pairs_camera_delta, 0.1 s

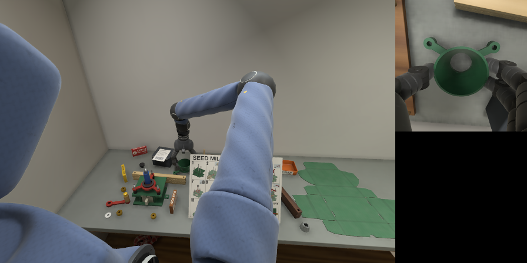R -79 190 1120, 0 86 51, -100 -1 2, 70, tips 0 -49 176, 15 43 178, -15 43 178. Base. Camera 798, -1 -86 -51

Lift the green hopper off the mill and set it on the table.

position x=+0 y=+1 z=+1 grip=-14 thumb thumb_x=+0 thumb_y=-1 thumb_z=+0 index index_x=+0 index_y=-1 index_z=+0 middle middle_x=+0 middle_y=-1 middle_z=+0 | base forward=+0 left=+0 turn_left=+0.0
